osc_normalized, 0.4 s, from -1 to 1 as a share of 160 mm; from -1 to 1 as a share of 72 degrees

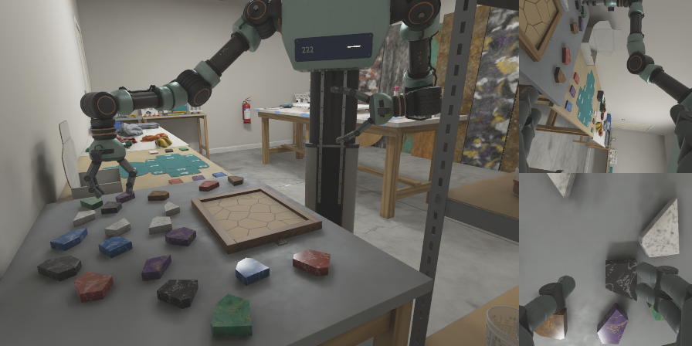R 474 -569 69, 0 0 -100, 43 -90 0, 61, tips 0 -39 145, 12 38 146, -12 38 146. L 203 28 252, 0 -99 -15, -4 -15 99, 126, tips 0 75 145, 12 -74 147, -12 -74 147. Base. Camera 1116 51 328, -92 -27 -27, -28 96 -3

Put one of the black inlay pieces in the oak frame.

[-0.054, -0.142, -0.139, 0.001, 0.002, -0.007, 0.03, 0.000, 0.000, 0.000, 0.000, 0.000, 0.000, 0.000, 0.000, 0.000, 0.000, -0.002, 0.000, 0.000, 0.000, 0.000, -1.00, 0.000, 0.000, 0.000, 0.000, 0.000, 0.000, 0.000, 0.000, 0.000, 0.000, 0.000, 0.000]
